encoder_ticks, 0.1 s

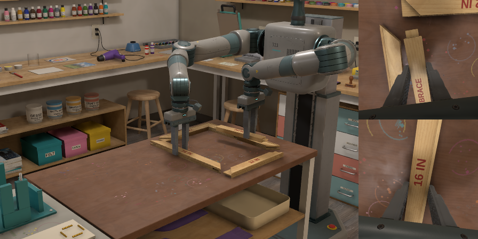R joints 88 9 -102 61 -86 78 -39, 732 -33 817, 0 0 -100, 100 2 0, 40. L joints 99 30 -109 124 88 -74 9, 476 104 862, 0 0 -100, 99 12 0, 33. Torso joints 651. Base. Camera 1909 1298 1510, -63 -72 -30, -75 66 0
3049,2149,889,2742,1069,2938,1605,40,3176,2390,811,3458,3054,1208,2156,33,651,0,0,2048

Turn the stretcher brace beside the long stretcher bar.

3051,2150,890,2744,1070,2939,1606,29,3176,2320,822,3481,3052,1209,2477,23,648,0,0,2048
